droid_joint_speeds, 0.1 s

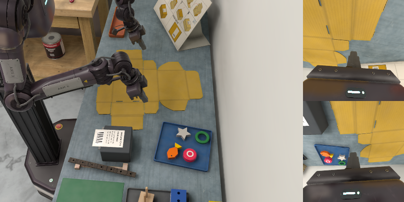R joints -12 8 -8 116 -1 -80 15, 458 -201 132, 39 -2 -92, 5 100 0, 0. L joints 79 45 -122 102 -36 -33 134, 478 190 74, 39 -2 -92, 5 100 0, 0. Torso joints 879. Base. Camera 406 -955 1020, 7 64 -77, 100 -8 2

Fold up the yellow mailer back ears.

[-0.03, -0.02, 0.03, 0.03, -0.02, 0.01, -0.02, 1.00, 0.00, 0.00, 0.00, 0.03, -0.02, -0.03, 0.02, 0.99, 0.000, 0.000, 0.000, 0.00]
